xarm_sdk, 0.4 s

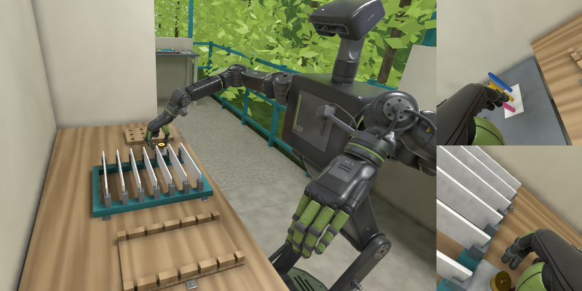R 473 -461 905, -1 0 -100, 100 0 -1, 37, tips 11 18 125, 24 71 126, 6 69 125, -10 41 66, -22 39 60. L 348 337 1107, 0 0 -100, -97 -25 0, 96, tips 15 12 123, 21 -106 124, 4 -106 125, -13 -107 122, -28 -104 102. Base. Camera 666 616 1434, -36 -83 -43, -93 37 7
right.set_servo_cartesian([472.6, -461.0, 905.0, -179.5, -0.1, 90.2])
right.set_gripper_position(329)
right.move_thumb(10.9, 17.5, 124.6)
right.move_index(24.1, 70.6, 125.7)
right.move_middle(6.4, 68.8, 125.0)
right.move_ring(-10.3, 40.7, 65.8)
right.move_little(-21.7, 39.0, 59.5)
left.set_servo_cartesian([348.3, 337.5, 1106.7, 179.9, 0.1, -75.5])
left.set_gripper_position(850)
left.move_thumb(15.0, 12.0, 123.1)
left.move_index(21.1, -105.6, 124.2)
left.move_middle(4.0, -106.2, 125.3)
left.move_ring(-12.6, -106.9, 121.5)
left.move_little(-28.1, -104.4, 102.2)
base.move(0.0, 0.0, 0.0)

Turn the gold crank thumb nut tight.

right.set_servo_cartesian([446.0, -435.6, 904.8, -179.8, -0.3, 90.3])
right.set_gripper_position(249)
right.move_thumb(17.4, 28.2, 123.8)
right.move_index(24.1, 70.1, 125.8)
right.move_middle(6.4, 70.3, 125.7)
right.move_little(-21.5, 39.1, 59.6)
left.set_servo_cartesian([348.9, 338.2, 1106.3, 179.8, 0.0, -75.5])
base.move(-0.1, 0.0, 0.1)
